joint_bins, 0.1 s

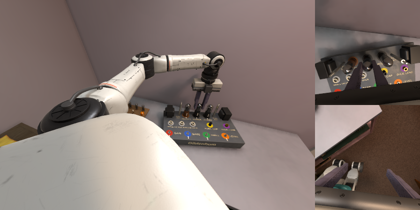R joints 111 63 -78 123 -64 110 -114, 329 -261 1093, 0 0 -100, 0 -100 0, 128. L joints 90 52 -88 75 -90 92 -100, 541 370 936, 0 0 -100, 83 -55 0, 31. Torso joints 356. Base. Head 62 40. Camera 109 75 1335, 36 68 -64, 88 -47 0

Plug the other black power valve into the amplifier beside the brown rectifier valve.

128 127 128 128 128 128 128 255 126 128 128 127 128 126 127 41 128 128 128 128 128 128
